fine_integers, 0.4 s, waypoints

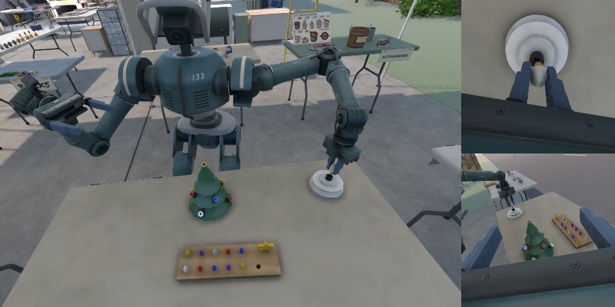R 401 -155 370, 12 98 -14, 99 -12 3, 110. L 243 556 100, 0 1 -100, 85 52 0, 21. Base. Camera 830 295 659, -74 -14 -66, -15 99 -4
40052,-15484,37004,-13915,-12693,-12492,11000,24267,55635,10011,-15310,-27388,-58,2102,0,0,0

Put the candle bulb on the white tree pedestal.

40048,-15489,37003,-13919,-12693,-12489,11000,24135,55559,9014,-15266,-27328,-107,1517,-8,3,0
